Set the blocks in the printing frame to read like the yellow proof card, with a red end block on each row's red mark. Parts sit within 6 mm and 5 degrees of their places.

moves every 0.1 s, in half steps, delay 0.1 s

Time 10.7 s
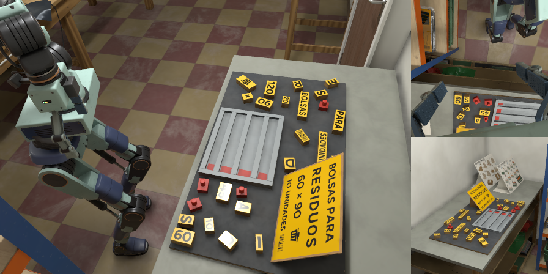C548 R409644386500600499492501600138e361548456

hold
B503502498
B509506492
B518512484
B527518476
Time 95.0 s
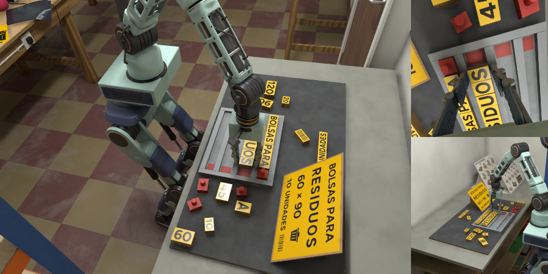C548 R517703403500600499404500529050e475569447

R494474490500498500500
R485464472500496500500
R467464452500494500486
R444474434500492500500
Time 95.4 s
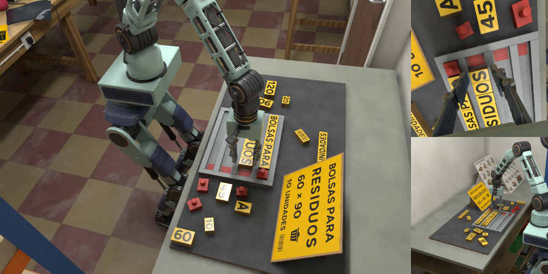C548 R514697399500600499404500527050e472567448

R421486432500490500500
R401494442500488500500
R398500466500490500500
R402500487500490500500e458484501
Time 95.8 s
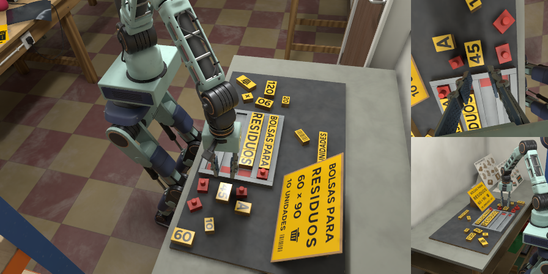C548 R496694386500600499402500519036e462565443

R425500501500492500500
R454500503
R481502503
hold
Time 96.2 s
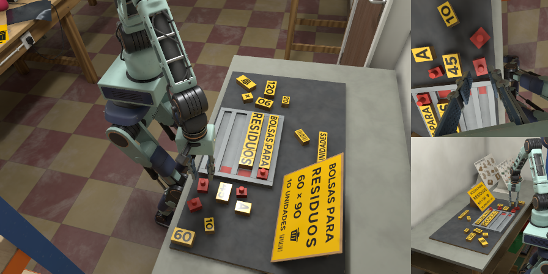C548 R482694386501600499401501515036e455562444

hold
hold
R501514502
R499526503
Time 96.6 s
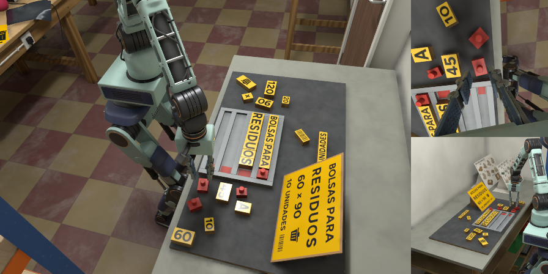C548 R482695386500600499401500515036e455562444

R499534503501500502500
R500534500
R500524500
R500512500500500500472
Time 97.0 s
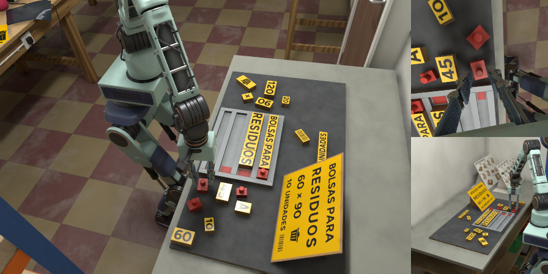C548 R482702387499600500401499515036e457566440

R500504500
hold
hold
hold
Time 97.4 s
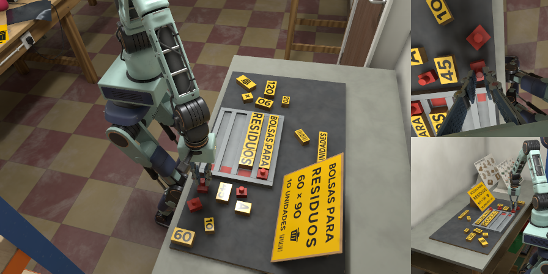C548 R482703387499600500401499515015e457566439

hold
R500498500
R504488502500506500500
R511474502500518500500
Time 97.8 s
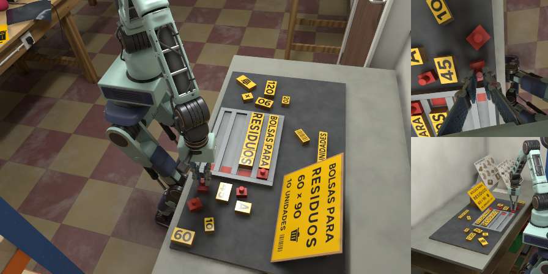C548 R482702387499600500401499515014e457566439

R526458507500540500500
R541448512500562500500
R552450512500578500500
R558458513500586500500
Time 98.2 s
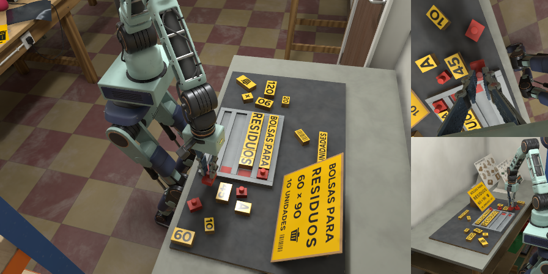C548 R489693388500600499413500550014e459563445

R559476515500588500500
R559492515500590500500
R559502515500592500500
R558508513499590498500
